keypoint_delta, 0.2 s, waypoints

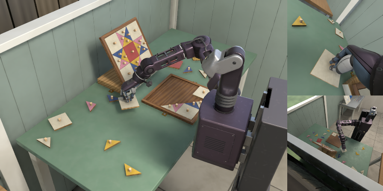R -68 936 1133, 0 100 0, -99 0 -17, 4, tips 12 29 105, 20 43 106, 5 48 105, -8 35 50, -18 34 46. Base. Camera 1011, 0 63 78, 100 -1 0

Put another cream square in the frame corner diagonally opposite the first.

R541501539498499497506499504t503508498i500499499m500497499r500499501l500500500
